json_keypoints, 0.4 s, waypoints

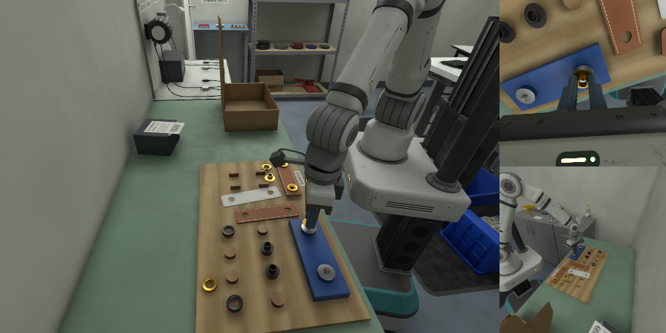R 316 410 68, 0 0 -100, 0 -100 0, 15. Camera 396 825 501, 11 -80 -60, -99 -16 3
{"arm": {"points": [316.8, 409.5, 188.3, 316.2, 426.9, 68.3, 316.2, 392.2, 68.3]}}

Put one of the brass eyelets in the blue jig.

{"arm": {"points": [315.8, 409.1, 175.1, 315.8, 423.7, 55.1, 315.8, 394.5, 55.1]}}
